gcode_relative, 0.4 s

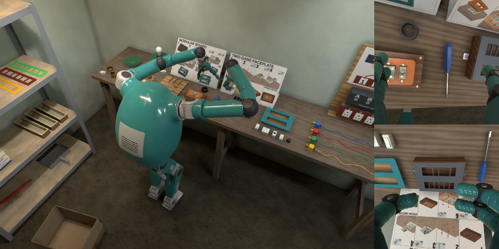R 407 -360 1083, 29 -9 -95, -5 99 -11, 45, tips 0 -32 130, 12 31 130, -12 30 131. L 530 -106 1007, 26 -19 -95, 14 -96 23, 126, tips 0 75 145, 12 -74 147, -12 -74 147. Base. Camera -868 -771 2171, 58 35 -73, 51 -86 0

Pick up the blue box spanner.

T1 G91 G1 X0.0 Y0.0 Z0.0 A0.0 B0.0 C0.0 S45.2
M100 (base) 2.5 -54.0 -0.1
